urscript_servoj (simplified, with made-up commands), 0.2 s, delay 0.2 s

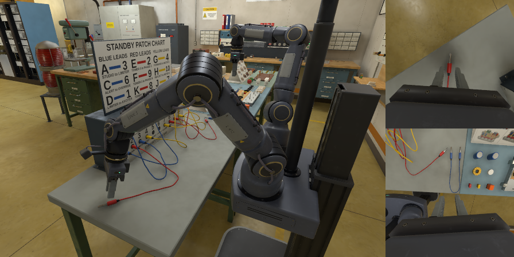R joints -19 -3 -35 82 -21 94 -27, 340 -421 312, 0 0 -100, 14 -99 0, 25. L joints 31 29 17 94 -50 48 64, 498 426 57, 16 22 -96, 80 -60 0, 26. Torso joints 525. Base. Camera 19 797 544, 39 -81 -43, -90 -44 1
right: servoj([-0.3352, -0.0541, -0.6055, 1.4325, -0.3684, 1.6483, -0.4641])
right: rq_move(196)
left: servoj([0.5467, 0.5054, 0.2903, 1.6392, -0.8760, 0.8451, 1.1244])
left: rq_move(194)
set_torso([0.525])
set_base([0.000, 0.000, 0.0000])

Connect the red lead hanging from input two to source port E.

left: servoj([0.5423, 0.5266, 0.2733, 1.6518, -0.8982, 0.8133, 1.1487])
set_base([0.000, 0.000, -0.0001])
